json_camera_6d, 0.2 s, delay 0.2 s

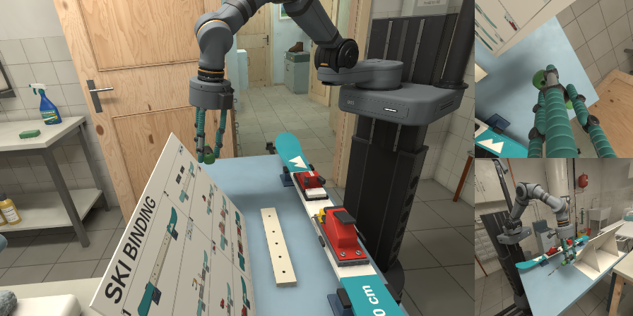R -88 -14 730, -12 88 45, -97 0 -25, 46. Base. Camera 471, -7 -89 -45
{"arm": {"position": [-0.088, -0.014, 0.730], "rotation": [0.220, 0.469, -0.855, -0.968, -0.001, -0.249], "gripper": 0.046}, "base": [0.000, 0.000, 0.000]}

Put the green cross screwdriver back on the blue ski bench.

{"arm": {"position": [-0.134, 0.050, 0.783], "rotation": [0.012, 0.458, -0.889, -0.987, -0.135, -0.083], "gripper": 0.034}, "base": [0.000, 0.000, 0.000]}
